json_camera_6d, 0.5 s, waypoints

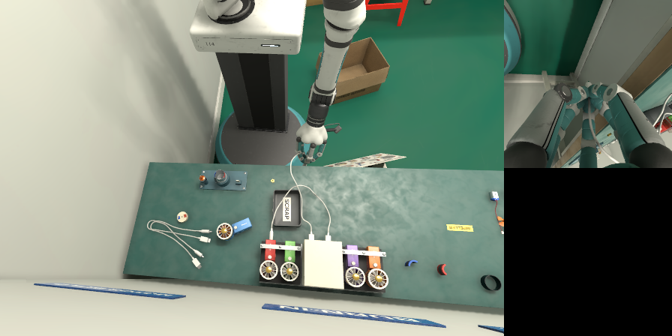R 198 -33 983, -8 78 62, -62 45 -65, 1, tips 0 -9 146, 10 -3 147, 6 7 146, -3 7 147, -6 -3 147. Base. Camera 1681, -13 -38 -92
{"arm": {"position": [0.198, -0.033, 0.983], "rotation": [0.783, 0.434, -0.445, -0.617, 0.448, -0.647], "gripper": 0.001, "thumb": [0.000, -0.009, 0.146], "index": [0.010, -0.003, 0.147], "middle": [0.006, 0.007, 0.146], "ring": [-0.003, 0.007, 0.147], "little": [-0.006, -0.003, 0.147]}, "base": [0.000, 0.000, 0.000]}

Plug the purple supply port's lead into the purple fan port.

{"arm": {"position": [0.196, -0.053, 0.883], "rotation": [0.524, 0.497, -0.692, -0.850, 0.247, -0.466], "gripper": 0.000, "thumb": [0.000, -0.001, 0.142], "index": [-0.004, 0.001, 0.139], "middle": [-0.002, -0.003, 0.139], "ring": [0.004, -0.005, 0.139], "little": [0.007, 0.002, 0.138]}, "base": [0.000, 0.000, 0.001]}
